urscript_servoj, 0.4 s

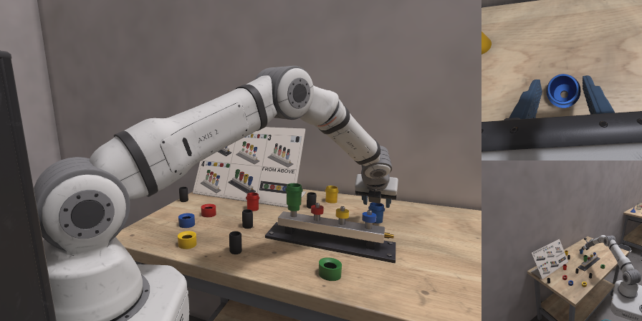R joints 51 64 62 54 24 106, 640 -601 65, 63 -26 -73, -37 -93 1, 54. Torso joints 522. Camera -354 -274 432, 97 10 -23, 10 -100 -2
servoj([0.8914, 1.1152, 1.0826, 0.9447, 0.4198, 1.8493])
rq_move(130)
set_torso([0.522])

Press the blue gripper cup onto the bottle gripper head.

servoj([0.8904, 1.1233, 1.0749, 0.9477, 0.4179, 1.8472])
rq_move(183)
